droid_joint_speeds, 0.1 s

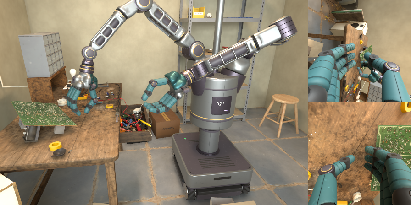R joints 76 26 3 89 -4 31 -17, 272 -966 836, 15 -22 -97, 54 -80 26, 36, tips 0 -34 232, 37 31 235, 0 31 235, -37 31 235. L joints -12 72 45 111 12 -34 107, 493 -573 953, 29 -87 -40, 12 -38 92, 31, tips 0 31 232, 37 -28 235, 0 -28 235, -37 -28 234. Torso joints 8. Camera 1511 -676 1347, -92 12 -36, 13 99 0

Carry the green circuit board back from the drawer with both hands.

[0.00, 0.07, 0.00, -0.02, 0.00, -0.05, -0.01, 0.82, 0.000, 0.000, 0.000, 0.000, 0.000, 0.000, 0.000, 0.000, 0.000, 0.000, 0.000, 0.000, 0.00, 0.00, 0.00, 0.00, 0.00, 0.00, 0.00, 0.85, 0.000, 0.000, 0.000, 0.000, 0.000, 0.000, 0.000, 0.000, 0.000, 0.000, 0.000, 0.000, 0.000]
